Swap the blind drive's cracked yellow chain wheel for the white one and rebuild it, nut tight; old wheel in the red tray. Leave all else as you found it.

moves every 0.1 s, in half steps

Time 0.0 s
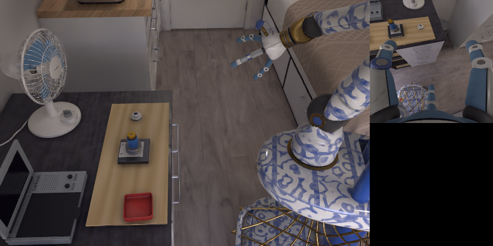C543 R548652491426563522551532580142t500418647i571541647m429541647e623577409

hold
R500498500t500506500i495497500m505497500
R500496500t500512500i490494500m510494500
Rt500511500i490494500m510494500
Rt500509499i491495499m509495499
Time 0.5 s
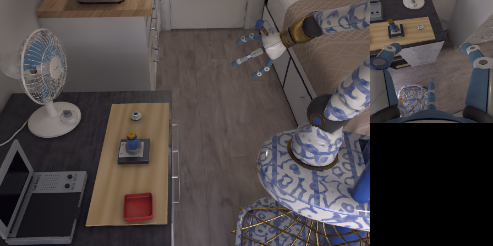C543 R548651491426563522551532580126t500429647i561535647m439535647e623577409

Rt500506500i491495500m509495500
Rt500505500i490495500m510495500
Rt500506500i490494500m510494500
Rt500507500i490494500m510494500
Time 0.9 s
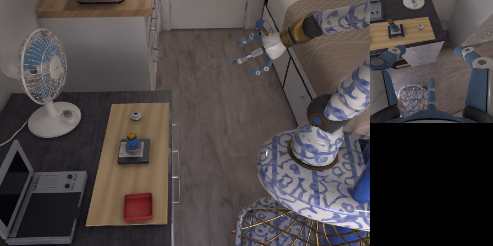C543 R548651491426563522551532580103t500437647i550529647m450529647e623577409

Rt500508500i490494500m510494500
Rt500508500i490494500m510494500 B505497500
Rt500508500i490494500m510494500 B515489500
Rt500508500i490494500m510494500 B526481500
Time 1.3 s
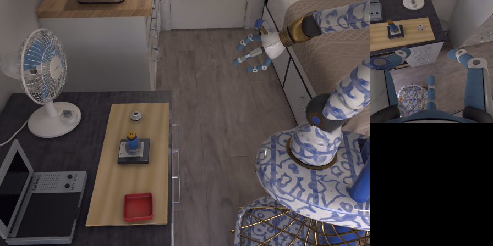C543 R547651492426563523551532580078t500447647i538522647m462522647e621577411

Rt500508500i495497500m505497500 B536474500
Rt500511500i495497500m505497500 B541470500
Rt500512500i496498500m504498500 B543469500
Rt500506500i497498499m503498499 B540471500
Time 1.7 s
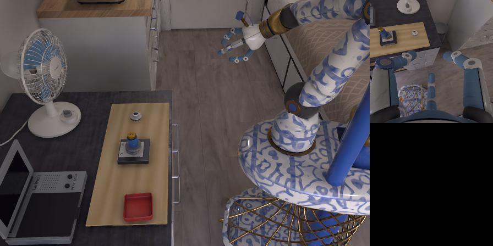C543 R533651508426563522551532579059t500460647i531518647m469518647e608577426

Rt500514496i480489493m520489493 B533476500
Rt500504500i499500500m501500500 B522484500
Rt500511498i490494497m510494497 B510492500
Rt500497502i509505503m491505503
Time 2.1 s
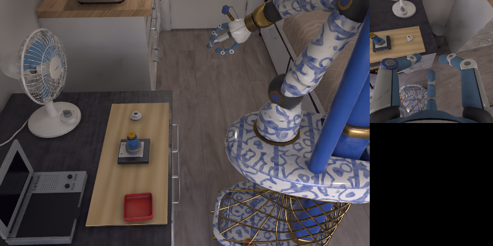C543 R524652517426563522551532579039t500469646i522513645m478513645e599577435

hold
Rt500495501
hold
hold
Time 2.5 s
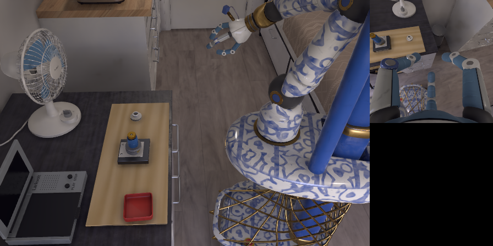C543 R524651517426563522551532580051t500466646i529517647m471517647e599577435

hold
hold
R496500500499498498500
R480500499500490494500
R458502497501478487500
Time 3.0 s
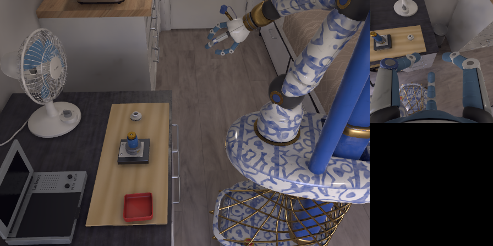C543 R522651516427565519549531582052t500466646i529517647m471517647e598576436

R434508491503466480500e467482560
R411512480503456473500e451480574
R391518466504446466500e428482581
R372528450507438461500e402488580
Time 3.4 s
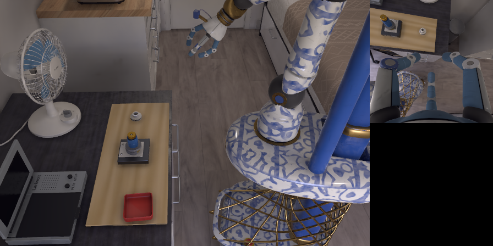C543 R503655511440580498524520595052t500466646i529517647m471517647e588572450

R358536430510432460500
R351546407515428460500
R353554384517428461500
R362560368520430462500e355534506
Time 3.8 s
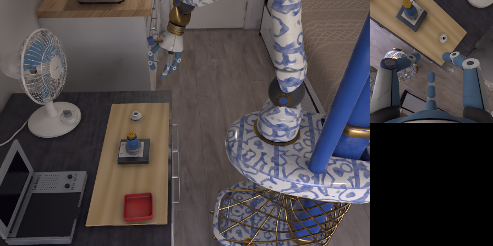C543 R474666490472595484478509597052t500466646i529517647m471517647e560574462

R377562356522436468500e360544480
R396564351522442474500e376548461
R419560360521450481500
R440554375518458487500
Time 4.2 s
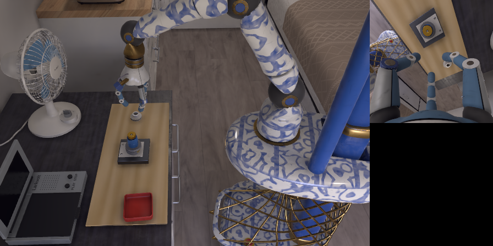C543 R456677465494600492445503584052t500466646i529517647m471517647e534584456

R457542399515468490500
R474528431511478494500
R488516462
R498506488501496502500
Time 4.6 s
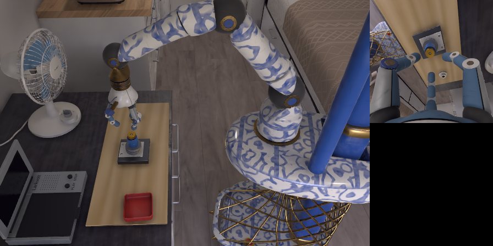C543 R449684449501600500432500573052t500466646i529517647m471517647e525590449

hold
hold
R500498500
hold
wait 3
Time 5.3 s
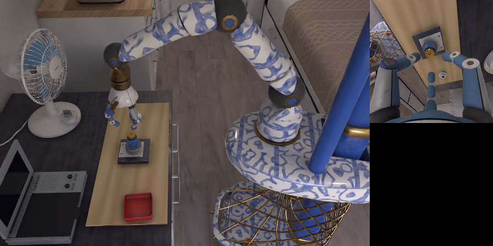C543 R449684449500600500431500573052t500466646i529517647m471517647e525590449

R503512501499528498500
R503524503499558498500
R503536503500588500500
R506540504500608500500
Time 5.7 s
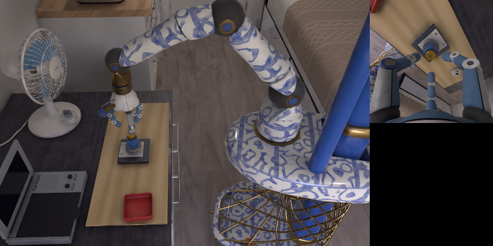C543 R450689449500600500472500596052t500466646i529517647m471517647e524591446

R505544502500618500500
R503544503500620500500
R501544502500620500500
R501544502500620500500
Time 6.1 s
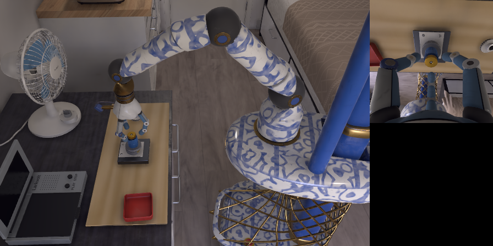C543 R451699450501600500555500584052t500466646i529517647m471517647e521595440

R500540500500620500500
R502534499500614500500
R502520499500584500500
R500510500500548500500
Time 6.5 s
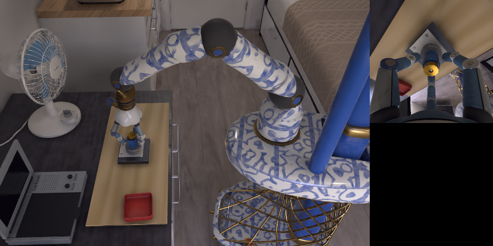C543 R451705450500600500596500529052t500466646i529517647m471517647e518599434

R500504500500522500500
R500502500
hold
R500500500500500500500
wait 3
R499498503t500505500i495497500m505497500
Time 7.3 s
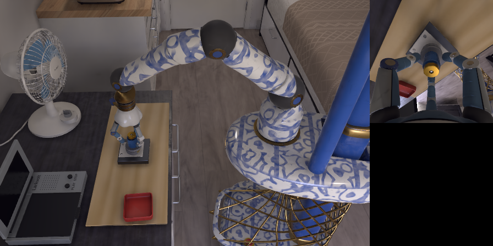C543 R451705450501600500597500523052t500466646i529517647m471517647e518600433

Rt500511500i490494500m510494500
R499500503t500511500i490494500m510494500
Rt500506498i492495497m508495497
R498500501t500511495i485491492m516490491
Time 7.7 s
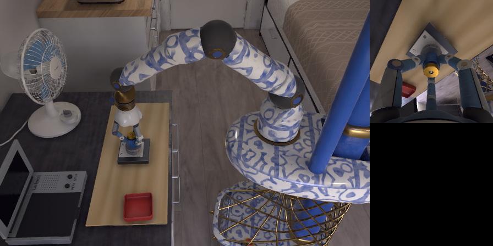C543 R451705450501600500597500523032t500476646i520511647m478513647e518600433

Rt500516492i479488487m524486486
Rt500513494i483490490m521488489
Rt500514493i481489489m523487487
Rt500516492i478487487m525486485
Rt500517492i477487486m527485484
hold
Rm526486484
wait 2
R500500500501496502500
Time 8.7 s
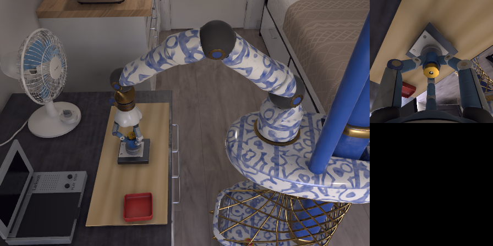C543 R451705450501600500597499523028t500479645i518511645m479511646e517600433

R500504500501492502500
R501504502501486502500
R499504503500482500500
R499504503500480500500m527488485
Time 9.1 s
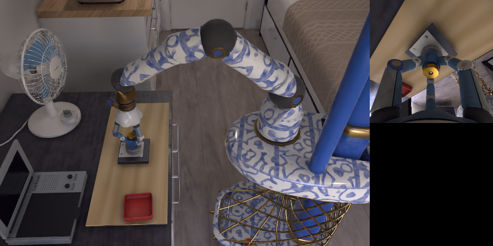C543 R451706450500600500594500533028t500479645i517512645m478510646e518600434

R498504501502480499500i479485487m528489485
R500504500502478499500
R498504501500476500500i481484487m529491485
R499504503500474500500
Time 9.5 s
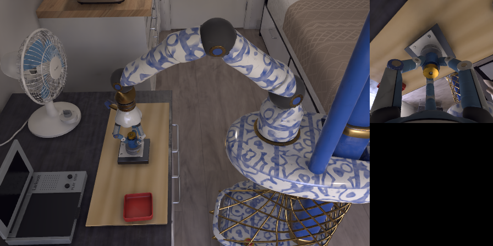C543 R451706450500600500588500547028t500479645i516513644m477509645e518599435

R499504503500474500500i482482487m530492485
R498504501500474500500i483481487m531493484
R498504501500474500500
R500504500500474500500i485479488m531493484
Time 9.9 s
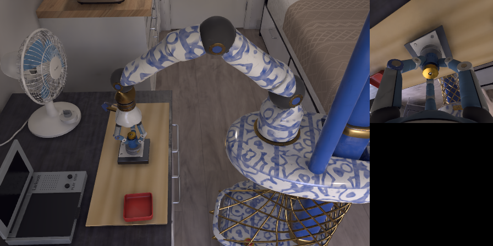C543 R450706450500600500579500561028t500479645i513515644m477509645e517599436

R500504500500474500500i487478488
R500502500500474500500
R499502498502476499500i489476489m532494484
R499502498502482499500i490474488
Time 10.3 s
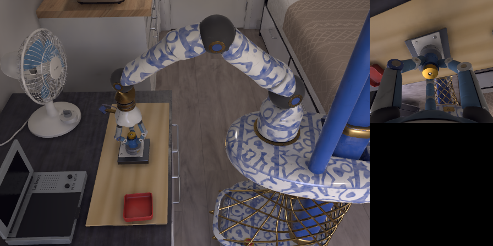C543 R450706450500600500569500572028t500478645i513515644m478509645e517599438

Rt499518491m533496483
R500502500500494500500t499518491i489474488m531494484
Rt499518491i486476487m527491485
Rt499519491i482479487m520487488
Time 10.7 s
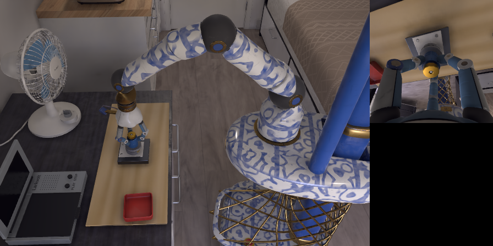C543 R451706450500600500567500574027t500477645i520509645m487516644e518598438

Rm517486488
hold
Rt499519491i480481486m517485488
R494504502500496500500t499518492i482482488m515485490
R494502502500486500500t500516493i484483490m512486492
R494502502500472500500t500514494i486484491m511486493
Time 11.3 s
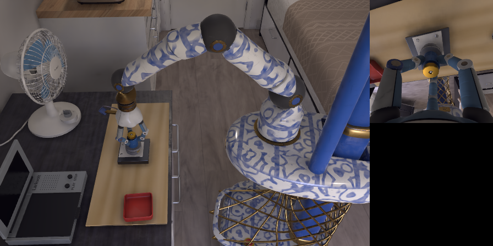C543 R451706450500600500564500577027t500477645i519510645m485514645e518598438

R494502502500458500500i488484492m510487493
R496502501500446500500t500514494i490484493
R496502500500430500500t500514494i491485493m510489493
R496502500500416500500t500513494i492486494m510490494
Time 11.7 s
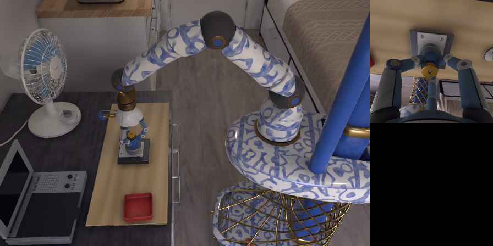C543 R451706450500600500531500595028t500476646i518510645m483512645e518598441

R497502499500402500500m509490494
R497500499500394500500
R499500498500388500500i493486495m508490495
R499500498500386500500
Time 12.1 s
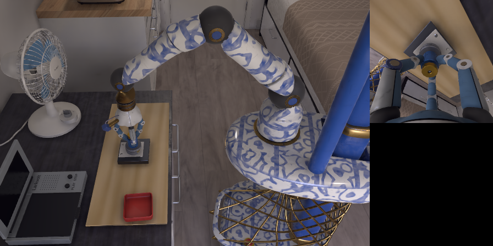C543 R450706450500600500459500591028t500475645i518509645m483512645e518597447

R499500498500386500500i493487494m507490495
R500502500502388499500t500514494
R502500499502388499500
R502500499500388500500i493488495m505490496
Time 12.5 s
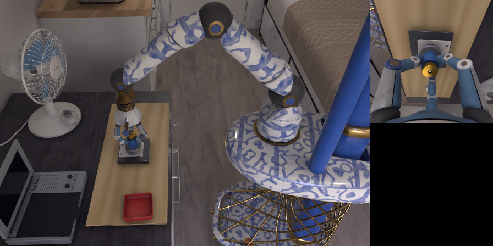C543 R450706450500600501406500533028t500475645i519509645m484512645e517597453

R503500501500388500500
R503500501500388500500
R503500503502388499500
R501500504502388499500t500515494m504489496
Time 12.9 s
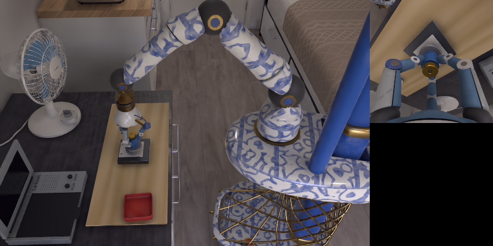C543 R450706450500600500411500455028t500475645i519510645m483512645e517597460

R501500504500388500500
R502500506500388500500e499510541
R502502506500388500500
R500502506503394501500
